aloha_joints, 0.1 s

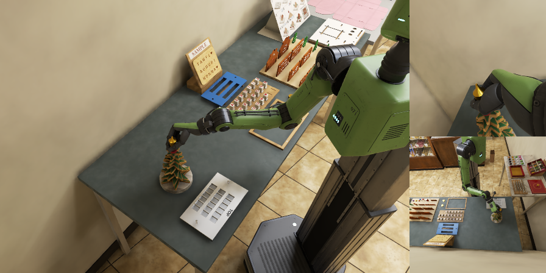R joints 3 18 108 -49 81, 587 -258 227, 66 41 -63, 57 -82 7, 0, tips 21 41 123, 17 52 124, 7 46 62, -11 43 56. Torso joints 891. Base. Camera 655 496 1159, -17 -63 -76, -97 25 1
[0.047, 0.318, 1.877, -0.858, 1.416, 0.00, 0.021, 0.041, 0.123, 0.017, 0.052, 0.124, 0.007, 0.046, 0.062, -0.011, 0.043, 0.056, 0.891, 0.000, 0.000, 0.000]

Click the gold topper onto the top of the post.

[0.044, 0.315, 1.866, -0.844, 1.414, 0.00, 0.019, 0.044, 0.122, 0.017, 0.048, 0.123, 0.007, 0.045, 0.062, -0.011, 0.043, 0.056, 0.891, 0.000, 0.000, 0.000]
